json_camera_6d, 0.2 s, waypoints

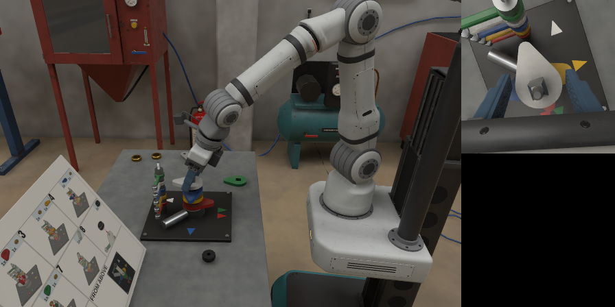R -103 67 905, -38 76 53, 26 -46 85, 62. Camera 1434, 1 -88 -48
{"arm": {"position": [-0.103, 0.067, 0.905], "rotation": [-0.888, -0.459, 0.023, 0.260, -0.460, 0.849], "gripper": 0.062}}

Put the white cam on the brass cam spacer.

{"arm": {"position": [-0.103, 0.067, 0.905], "rotation": [-0.888, -0.459, 0.023, 0.260, -0.460, 0.849], "gripper": 0.065}}
